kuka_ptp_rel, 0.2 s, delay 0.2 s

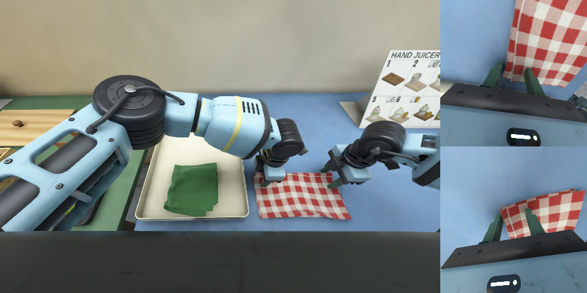R joints 111 75 -102 119 -101 76 -43, 402 -377 19, -1 -1 -100, -100 2 1, 48. L joints 118 -14 -109 78 95 -72 1, 407 -149 21, 0 0 -100, -100 0 0, 48. Torso joints 400. Base. Head 0 54. Camera 190 0 495, 59 0 -81, 0 -100 0

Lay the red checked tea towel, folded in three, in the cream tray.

R: PTP_REL {A1 -0.05, A2 0.11, A3 -0.03, A4 0.19, A5 -0.11, A6 -0.05, A7 0.10}
L: PTP_REL {A1 -0.04, A2 0.00, A3 -0.04, A4 0.06, A5 -0.07, A6 0.05, A7 0.08}
